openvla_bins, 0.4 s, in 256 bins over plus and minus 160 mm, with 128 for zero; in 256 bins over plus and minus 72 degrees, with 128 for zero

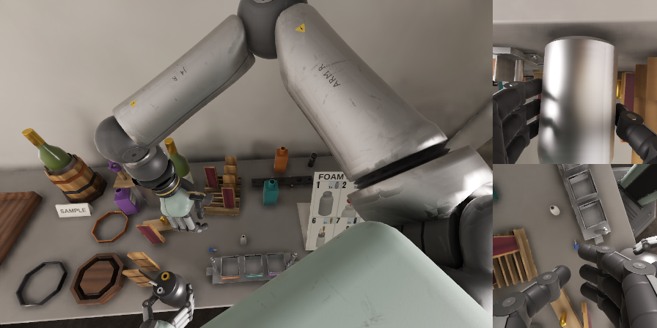R -129 147 566, 26 66 71, -21 75 -62, 8, tips 0 -14 145, 23 12 147, 0 12 147, -23 12 147. L -204 369 610, 12 -44 89, -99 -10 8, 67, tips 0 45 145, 23 -38 146, 0 -39 146, -23 -37 146. Base. Head -30 50. Camera 780, 0 -64 -77

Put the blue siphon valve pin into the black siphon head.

128 128 128 128 129 129 17 128 128 128 128 128 128 128 128 128 128 128 128 128 130 127 128 128 129 105 128 128 128 128 128 128 128 128 128 128 128 127 128 128 128 128 128
